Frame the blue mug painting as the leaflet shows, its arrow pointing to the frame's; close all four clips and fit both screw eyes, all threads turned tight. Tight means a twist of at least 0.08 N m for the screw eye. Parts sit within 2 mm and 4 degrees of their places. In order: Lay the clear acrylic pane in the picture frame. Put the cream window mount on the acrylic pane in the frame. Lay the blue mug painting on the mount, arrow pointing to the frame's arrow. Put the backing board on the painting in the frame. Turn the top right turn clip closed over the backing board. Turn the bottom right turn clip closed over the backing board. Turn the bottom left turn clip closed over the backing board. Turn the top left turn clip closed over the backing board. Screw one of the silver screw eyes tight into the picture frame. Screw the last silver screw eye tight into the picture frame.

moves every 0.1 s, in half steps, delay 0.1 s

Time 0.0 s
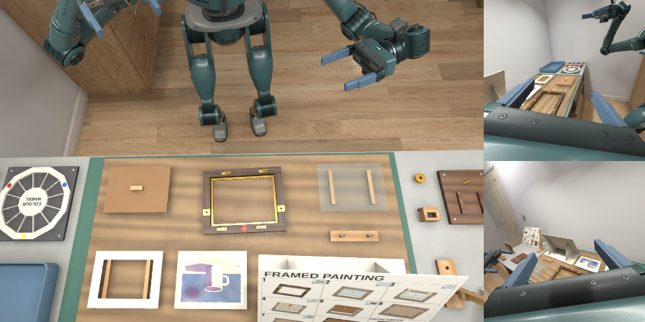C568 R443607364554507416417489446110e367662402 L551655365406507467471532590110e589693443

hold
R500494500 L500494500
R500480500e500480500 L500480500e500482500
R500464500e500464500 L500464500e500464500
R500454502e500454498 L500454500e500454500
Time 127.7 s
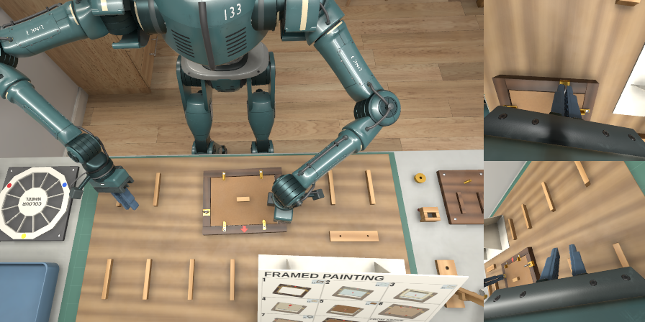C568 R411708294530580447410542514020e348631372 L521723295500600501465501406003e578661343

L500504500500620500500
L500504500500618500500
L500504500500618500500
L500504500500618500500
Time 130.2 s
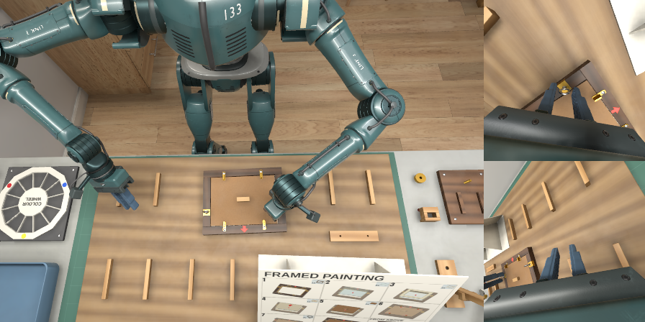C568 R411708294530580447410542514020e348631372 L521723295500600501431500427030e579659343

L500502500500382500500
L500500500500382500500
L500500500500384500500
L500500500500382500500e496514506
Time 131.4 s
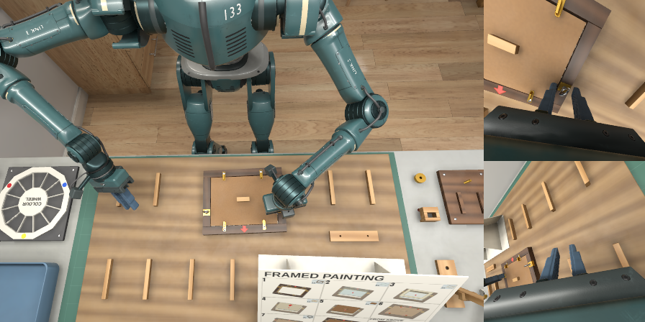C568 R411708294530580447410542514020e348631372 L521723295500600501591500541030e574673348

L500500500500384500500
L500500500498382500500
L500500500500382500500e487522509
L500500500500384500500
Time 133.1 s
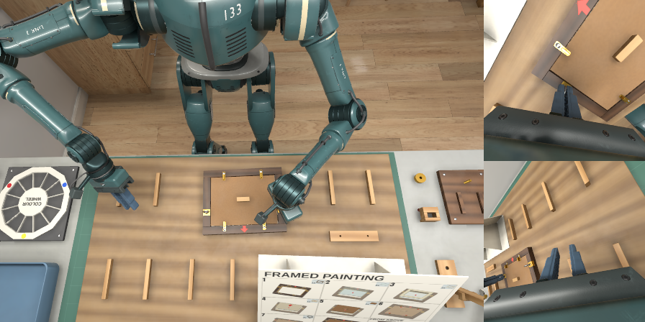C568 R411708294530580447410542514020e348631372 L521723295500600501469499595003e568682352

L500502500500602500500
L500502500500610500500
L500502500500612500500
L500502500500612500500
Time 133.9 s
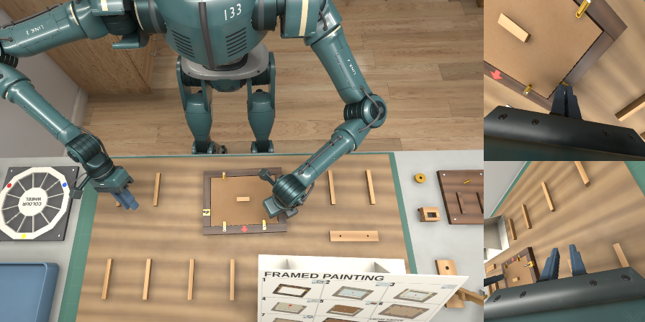C568 R411708294529580447410542514020e348631372 L521723295499600501597500524003e575671347

L500502500498610498500
L500502500500612500500
L500502500500614500500
L500502500500612500500
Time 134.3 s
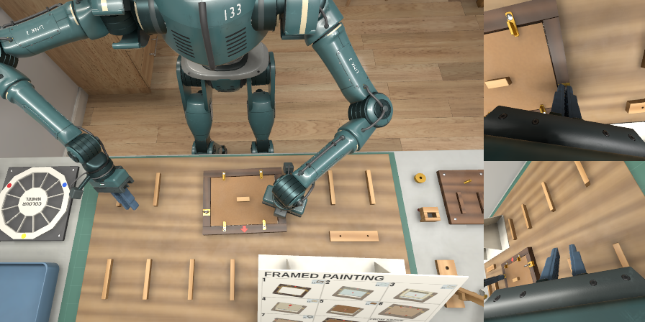C568 R411708294529580447410542514020e348631372 L521723295500600501583501444003e577668346

L500502500500608500500e509478493
L500502500498588500500
L500502500500566500500
L500502500500550500500
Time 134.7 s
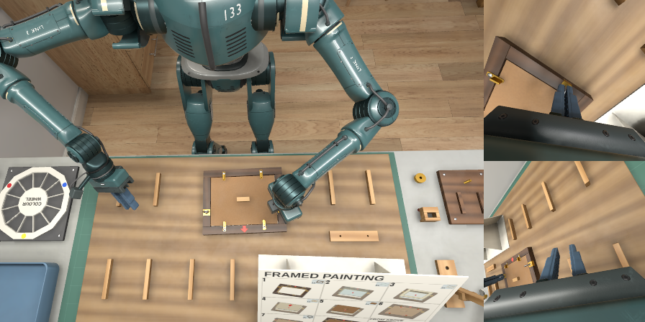C568 R411708294530580447410542514020e348631372 L521723295500600501531501405003e578664344

L500502500500540500500
L500502500500532500500
L500502500500526500500
L500502500500520500500
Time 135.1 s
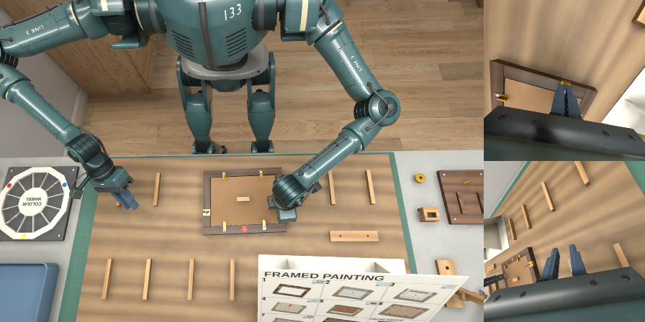C568 R411708294530580447410542514020e348631372 L521723295500600501506501400003e578663344

L500502500500514500500
L500502500500508500500
hold
hold
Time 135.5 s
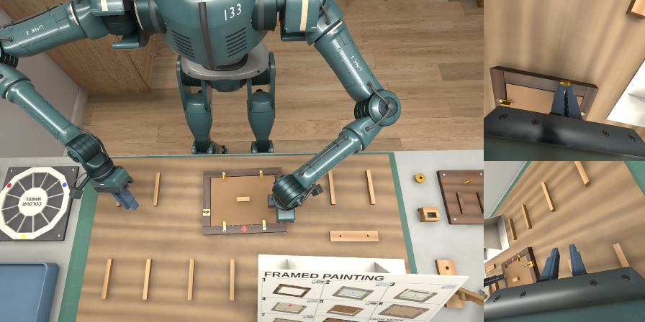C568 R411708294530580447410542514020e348631372 L521723295500600501500501400003e578663344

L500502500500502500527
hold
hold
hold
hold
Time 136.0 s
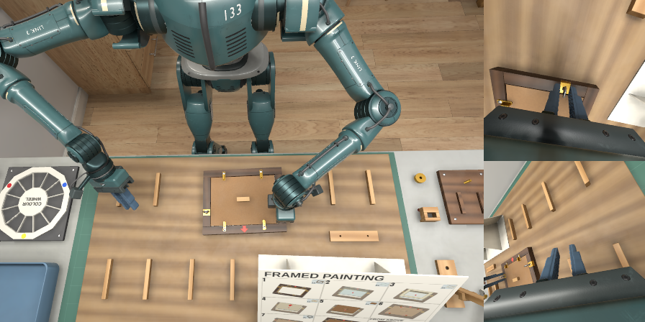C568 R411708294529580447410542514020e348631372 L521724295500600501499501400027e578663344

hold
hold
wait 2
L500484500
L502466500498500500520
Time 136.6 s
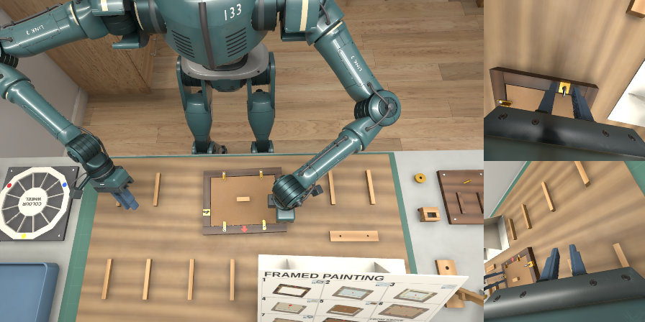C568 R411708294529580447410542514020e348631372 L521722295500600501499501400030e578662344

L514454499490498497500
L530452500482496495500
L556448496468494492500
L577448493454492491500
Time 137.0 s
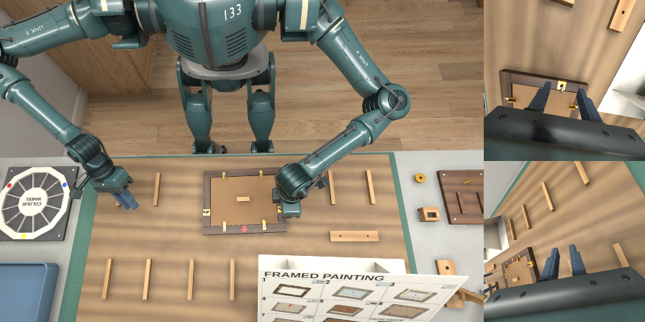C568 R411708294530580447410542514020e348631372 L528712295503599486502486401050e586658348

L595458494448492493500
L602472497448496497500
L596492498454500501500
L580508499464504504500
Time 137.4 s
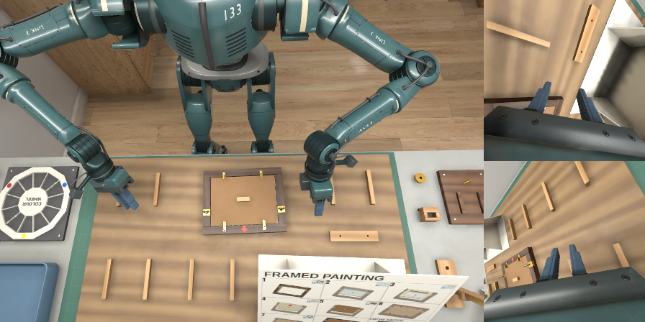C568 R411708294530580447410542514020e348631372 L549706294507587451504451413050e602651368

L556516500476504504500
L532516500486502503500
L514510499
hold
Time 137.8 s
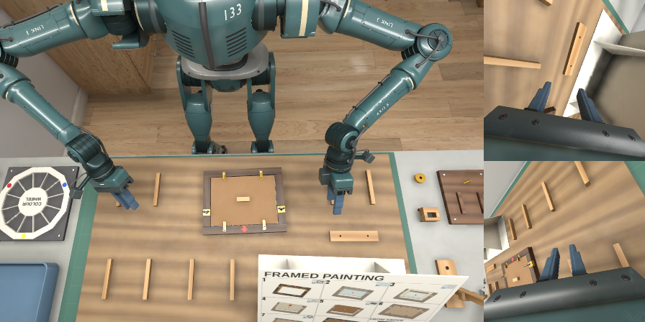C568 R411708294530580447410542514020e348631372 L557708293504580440504440420050e607647378

hold
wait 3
L500500498
hold
hold
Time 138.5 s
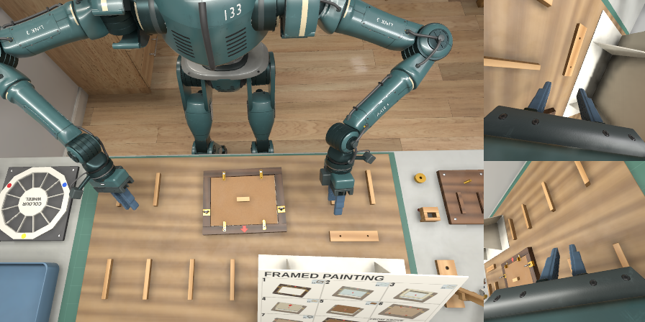C568 R411708294529580447410542514020e348631372 L557708293504580440504440420050e607647378

hold
hold
hold
hold
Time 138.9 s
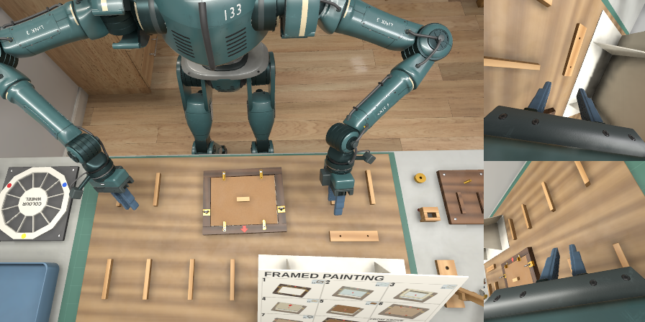C568 R411708294530580447410542514020e348631372 L557708293504580440504440420050e607647378

hold
hold
hold
hold
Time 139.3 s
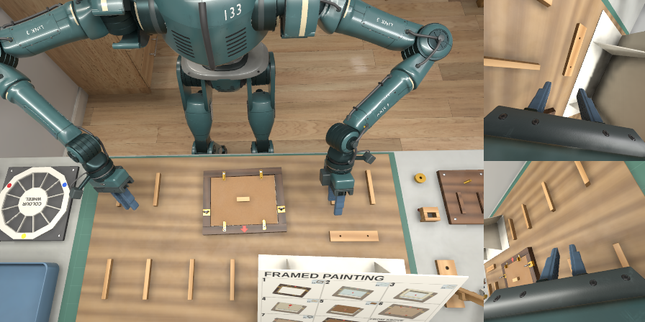C568 R411708294530580447410542514020e348631372 L557708293504580440504440420050e607647378

done
